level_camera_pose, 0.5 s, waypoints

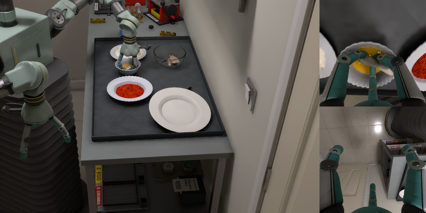R -345 878 1019, 0 100 0, 45 0 89, 142, tips 0 -82 147, 71 41 147, -71 41 147. L -110 1077 1798, 1 100 0, 65 0 -76, 26, tips 0 11 146, 21 -10 147, -26 -14 147. Base. Camera 1108, 2 59 81, 100 -3 0
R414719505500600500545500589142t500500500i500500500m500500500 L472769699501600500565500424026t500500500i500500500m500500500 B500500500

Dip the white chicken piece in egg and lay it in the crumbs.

L474754692501600500562500421012t500499500i496501499m505502499
